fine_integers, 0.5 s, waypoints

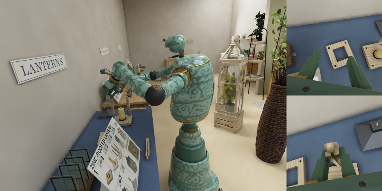R 688 -41 240, 66 31 -68, 29 -94 -14, 21. L 506 358 398, 63 -11 -77, -18 -98 -1, 52. Base. Camera 14 1182 689, 28 -90 -33, -96 -26 -10
68797,-4067,23996,-26561,-3215,-10988,2116,50633,35751,39753,28948,-2659,10506,5193,0,0,0

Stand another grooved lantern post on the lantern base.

70661,-8086,23544,-27893,-3637,-11560,35,50566,35777,39752,28949,-2661,10505,5193,-32,19,7
